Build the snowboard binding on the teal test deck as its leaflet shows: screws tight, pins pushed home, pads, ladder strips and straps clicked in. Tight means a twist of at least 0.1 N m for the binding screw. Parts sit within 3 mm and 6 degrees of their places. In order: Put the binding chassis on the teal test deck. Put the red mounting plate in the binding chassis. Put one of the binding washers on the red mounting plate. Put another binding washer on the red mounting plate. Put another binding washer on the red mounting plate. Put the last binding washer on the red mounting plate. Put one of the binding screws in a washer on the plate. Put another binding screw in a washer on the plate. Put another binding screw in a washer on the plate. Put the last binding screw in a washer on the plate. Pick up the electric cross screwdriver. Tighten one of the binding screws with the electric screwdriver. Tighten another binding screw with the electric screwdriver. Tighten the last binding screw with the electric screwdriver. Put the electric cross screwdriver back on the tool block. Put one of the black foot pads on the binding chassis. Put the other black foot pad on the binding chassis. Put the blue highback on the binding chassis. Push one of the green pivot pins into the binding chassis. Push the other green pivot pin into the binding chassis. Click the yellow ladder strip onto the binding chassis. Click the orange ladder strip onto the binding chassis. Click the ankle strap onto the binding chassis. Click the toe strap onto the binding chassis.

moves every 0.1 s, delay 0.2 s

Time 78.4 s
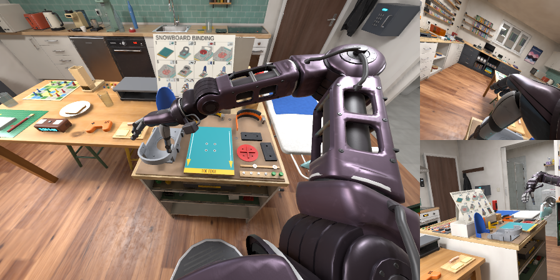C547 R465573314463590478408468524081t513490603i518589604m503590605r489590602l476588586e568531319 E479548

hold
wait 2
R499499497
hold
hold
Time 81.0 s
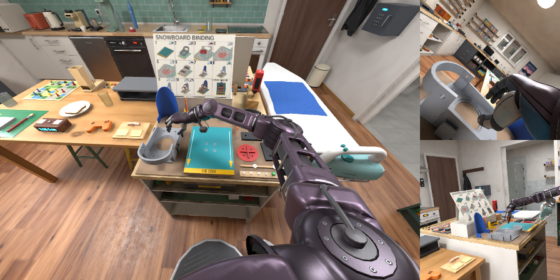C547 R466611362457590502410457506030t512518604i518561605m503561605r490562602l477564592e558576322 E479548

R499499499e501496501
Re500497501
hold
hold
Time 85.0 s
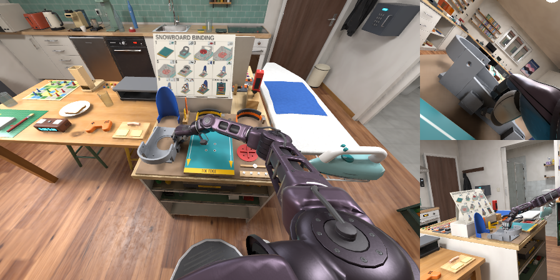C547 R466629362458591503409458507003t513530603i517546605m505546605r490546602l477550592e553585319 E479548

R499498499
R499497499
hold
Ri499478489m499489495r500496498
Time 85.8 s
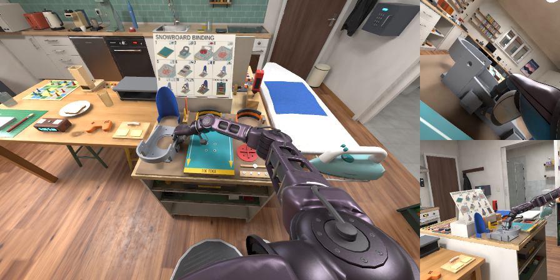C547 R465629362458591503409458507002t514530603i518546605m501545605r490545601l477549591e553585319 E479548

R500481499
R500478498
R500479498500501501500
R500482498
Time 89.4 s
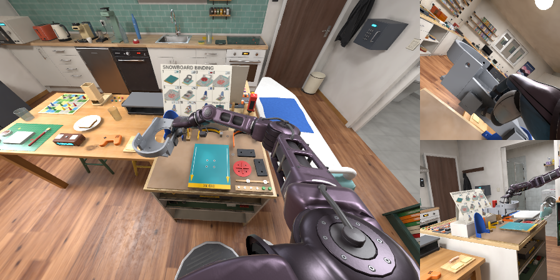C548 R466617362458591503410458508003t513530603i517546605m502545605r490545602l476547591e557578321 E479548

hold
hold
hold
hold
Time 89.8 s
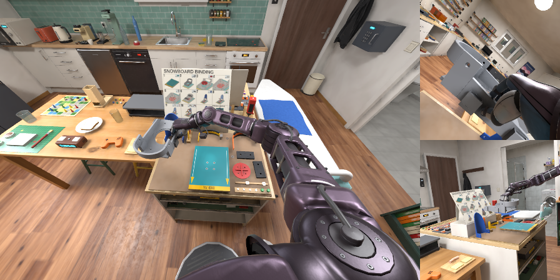C547 R466619362458591503409458508003t513530603i517546605m502545605r490545602l476547591e556579321 E479548

hold
B502501504
B506502511
B510503518
R497499500500500501500 B514504525
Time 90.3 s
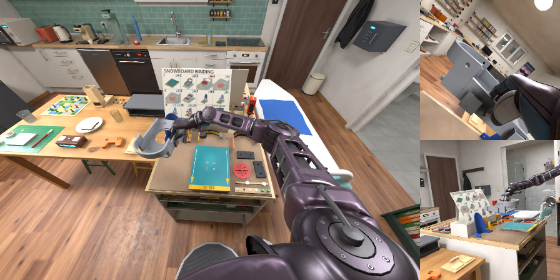C547 R466619362458591503410458508003t513530603i517546605m502545605r490545602l476547591e556579321 E479548

B517505533
Rt502534479i498476486r500497499 B521506540
B524508545
B527509551
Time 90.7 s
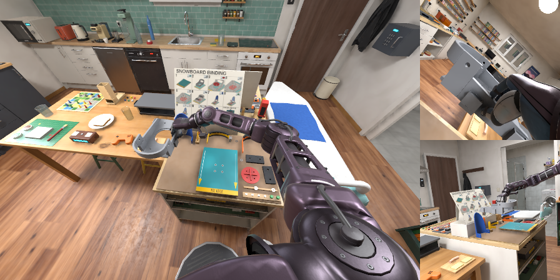C547 R465619362458591503410458508003t513530603i517546605m502545605r490545602l476547591e556579321 E479548

B530510557
B533511562
B535512566
B538513572
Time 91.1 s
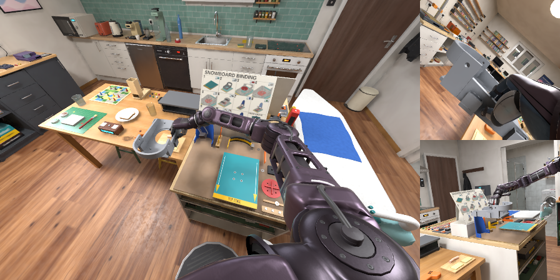C547 R465619362458591503410458508003t513530603i518546605m502544605r490545602l476547591e556579321 E479548

B539514574
B540515577
B542515580
B543516583
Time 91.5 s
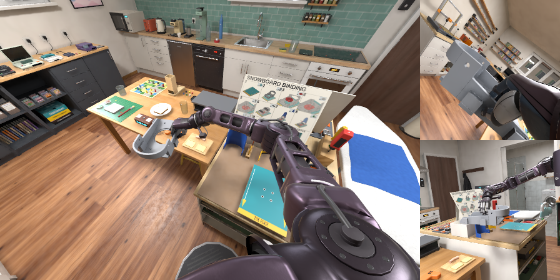C548 R465619362458591503410458508003t513530603i518546605m502544605r490545602l476547591e556579321 E479548

B543516582
B543516582
B544515583
B543515582
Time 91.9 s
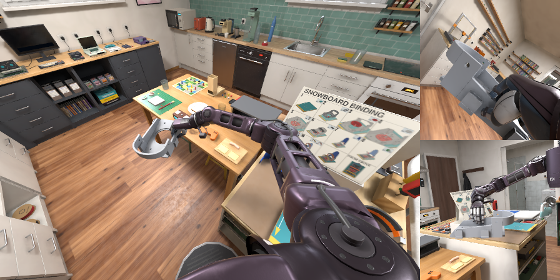C548 R465619362458591503410458508003t513530603i518546605m502544605r490545602l476547591e556579320 E479548

Rt501535480 B542515581
B540515577
B539514574
B539514573
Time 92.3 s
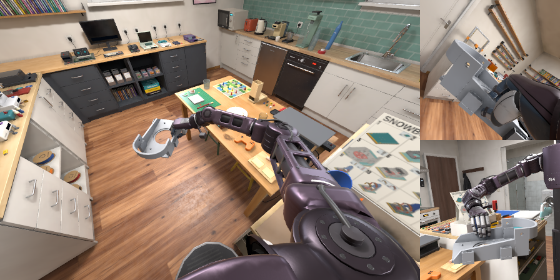C548 R465619362458591503410458508003t512530603i518546605m502544605r490545602l476547591e556579320 E479548

B536513568
B534512564
B531510559
B528509553
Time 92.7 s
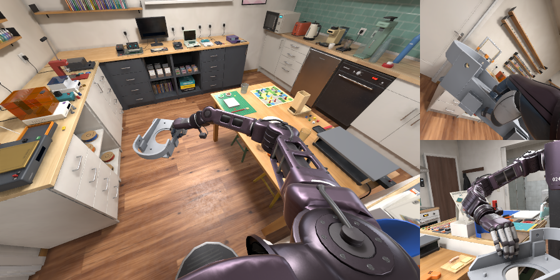C548 R465619362458591503410458508003t512530603i518546605m502544605r490545602l476548591e556579320 E479548

B525508548
B522507542
B518506535
B515505528
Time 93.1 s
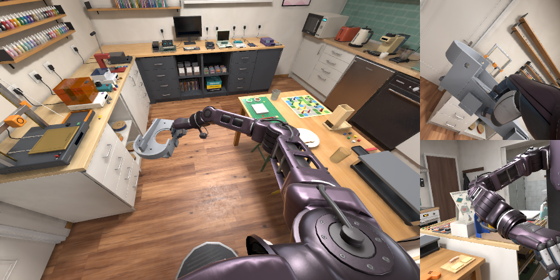C548 R466619362458591503410458508003t512530603i518546605m502544605r490545602l476548591e557579320 E479548

B512503521
B507502514
B503501506
hold
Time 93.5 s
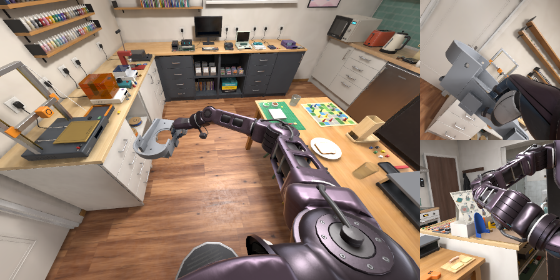C548 R466619362458591503410458508003t512530603i518546605m502544605r490545602l476548591e557579320 E479548

hold
hold
hold
Ri498476485l501497499
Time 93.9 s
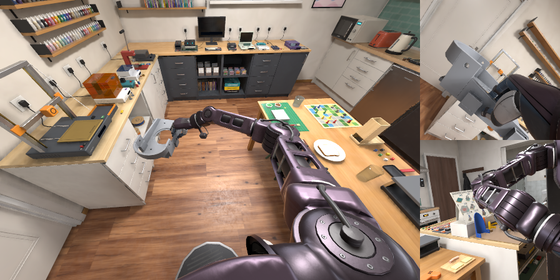C547 R466619362458591504410458508003t512530603i518546605m502544605r490545602l476548591e557579321 E479548

E490501
E466503
E434505
E401507
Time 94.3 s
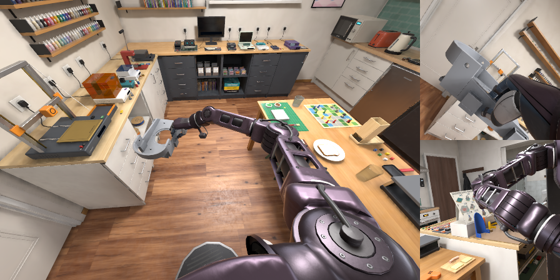C548 R464619362458591503410458507003t512530603i518545605m502544605r490545602l476547591e556579321 E478548

E375509
E360510
E357511
E368510
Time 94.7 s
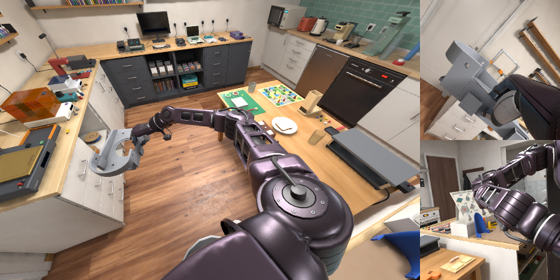C549 R420618340460591488413458474003t512530603i517545605m502544605r490545602l476547591e520579334 E457550

E390508
E422506
hold
hold
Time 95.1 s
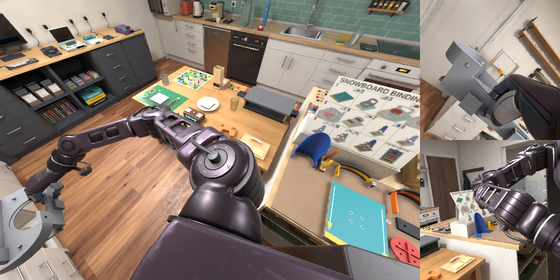C552 R375618276473591468442458430003t512530603i517545605m502544605r490545602l476547591e461578327 E424552

hold
hold
hold
hold
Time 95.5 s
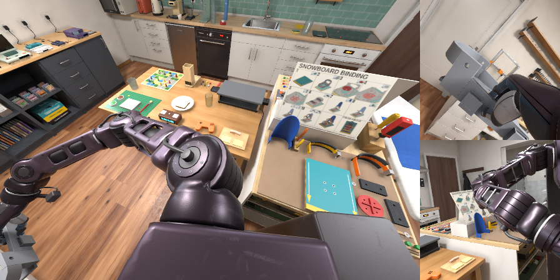C552 R370617257478591464453458423003t512530603i517545605m502544605r490545602l476547591e447578320 E415553

hold
R510501502499498499500
R520503506499496498500
R531506510498494497500i498475485r500498500
R538508512497492496500
R542511513498491496500
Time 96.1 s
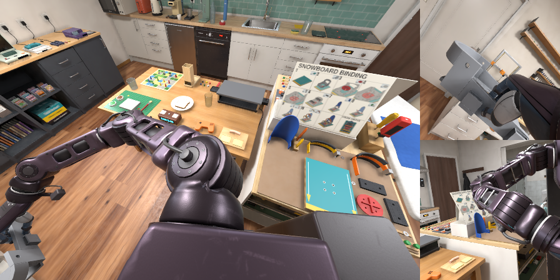C552 R374619258481591463454459421003t512530603i517545605m502544605r490545602l476547591e450578322 E415553

R541510513498490496500e522503517
R542510513497490495500
R542510513497491495500
R543510513497491496500
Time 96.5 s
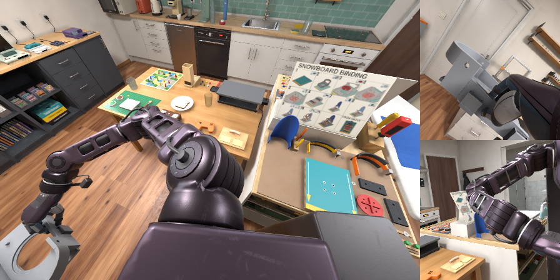C552 R390623264491591460462459417003t512530603i518545605m502544605r489545602l476547591e459581329 E415553

R543510513497490496500
R544510512497490496500
R543509511497490496500e521497512
R543509512497490496500
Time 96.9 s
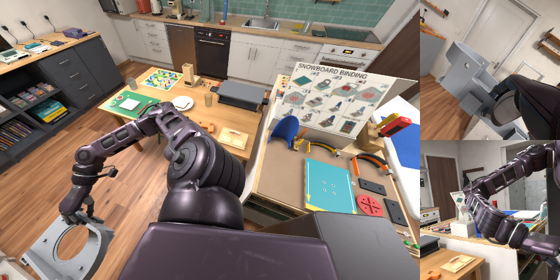C552 R408628270502590456471459414003t512530603i518545605m502544605r489545602l476547591e470582336 E415553

R543509512496491496500t502535480m502492496r500497499
R544510512496491497500
R543509511497490497500
R543509511497490497500
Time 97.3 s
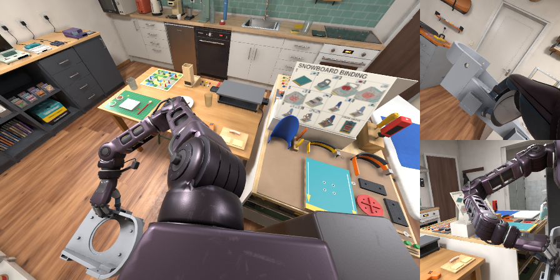C552 R427633275513588454480457412003t512530603i518545605m502544605r489545602l476547591e479581340 E415553

R543509511497491497500m501493497
R543508511497491498500
R543508511496491498500e515492506
R543508510496491498500e512492505
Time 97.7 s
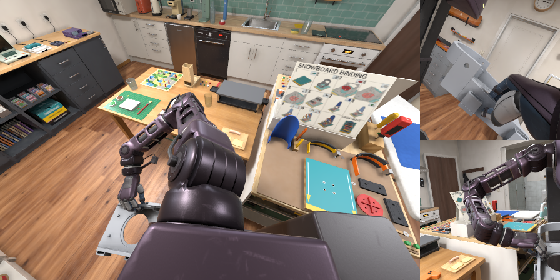C552 R445637280522586453491454412003t512530603i518546605m503544605r489544602l476547591e488579343 E415553

R543508510497491498500
R543507510497491498500
R543507510497491498500
R544507510497490499500
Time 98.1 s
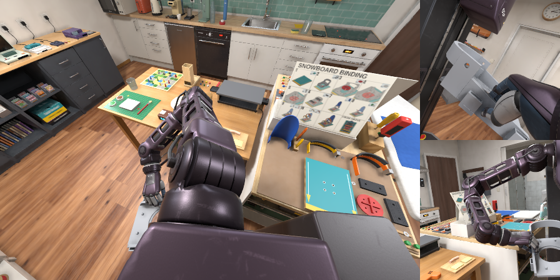C552 R464641284530583453501451413003t512530603i518545605m503544605r489544602l476547591e494576346 E415553

R543507509497490499500
R543507509497491499500
R543506509496491499500t503535480m501494497r501497499
R543506509497491499500
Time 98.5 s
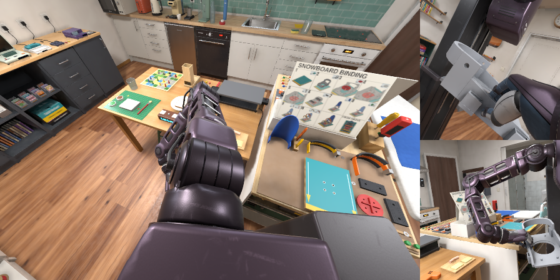C552 R483644289537581455513448416003t512530603i518545605m503544605r489544602l476547591e500573347 E415553

R540506508497492499500
R525503504498495500500m500495498r500496498
hold
hold
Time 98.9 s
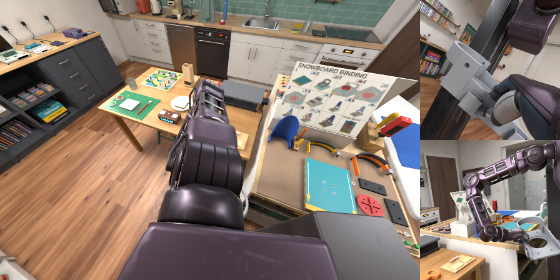C552 R501647293543579457523444420003t513530604i518546605m505544605r489544602l476547591e504571348 E415553

hold
hold
hold
R498499500
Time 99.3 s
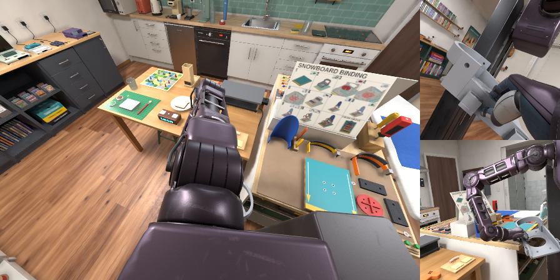C552 R504648293543579457524444421003t513530604i518546605m504544605r488543602l477546591e504570348 E415553

R498499499499500498500
hold
R499499499
R499499499500500500500
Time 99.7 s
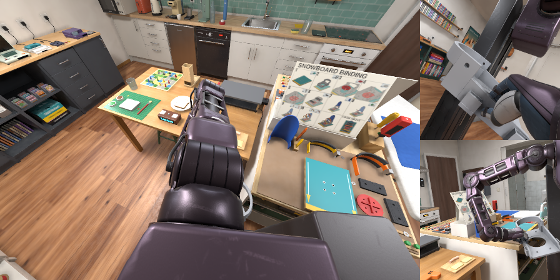C552 R503648293544579457524444421003t513530603i518546605m504544605r488543602l477546591e504571348 E415553

R503499500500499500500
R518502503499496500500
R535504506497493500500
R543505508497492500500
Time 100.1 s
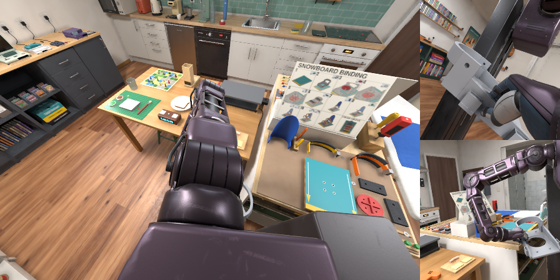C552 R505648294544579458525444421003t513530603i518546605m504544605r488543602l477546591e504571348 E415553

R544505508497491500500
R544505507497491501500
R543504507498491501500
R543504507498491501500
